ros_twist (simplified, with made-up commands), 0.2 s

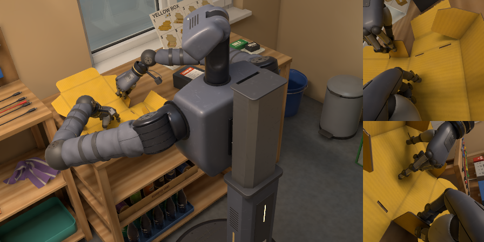R 664 -1 69, 48 2 -88, -4 100 0, 0, tips 15 38 124, 25 51 126, 6 50 124, -10 41 58, -21 40 53. L 568 136 12, 1 0 -100, -49 87 0, 74, tips 15 14 122, 17 -107 123, 6 -44 74, -10 -40 66, -22 -39 60. Base. Camera -693 670 1064, 64 -46 -62, -62 -78 -6

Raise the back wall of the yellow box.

right_twist: {linear: {x: -0.079, y: -0.003, z: -0.001}, angular: {x: 0.00, y: -0.13, z: -0.01}}
right_gripper: {position: 0.000}
right_thumb: {thumb_x: 0.000, thumb_y: 0.000, thumb_z: 0.000}
right_index: {index_x: 0.000, index_y: 0.000, index_z: 0.000}
right_middle: {middle_x: 0.000, middle_y: 0.000, middle_z: 0.000}
right_ring: {ring_x: 0.000, ring_y: 0.004, ring_z: -0.006}
right_little: {little_x: -0.002, little_y: 0.005, little_z: -0.006}
left_twist: {linear: {x: 0.000, y: 0.000, z: 0.000}, angular: {x: 0.00, y: 0.00, z: 0.00}}
left_gripper: {position: 0.059}
left_thumb: {thumb_x: -0.002, thumb_y: 0.005, thumb_z: 0.000}
left_index: {index_x: 0.000, index_y: 0.000, index_z: 0.000}
left_middle: {middle_x: 0.000, middle_y: 0.000, middle_z: 0.000}
left_ring: {ring_x: 0.000, ring_y: 0.000, ring_z: 0.000}
left_little: {little_x: 0.000, little_y: 0.000, little_z: 0.000}
cmd_vel: {linear: {x: 0.000, y: 0.000}, angular: {z: 0.00}}
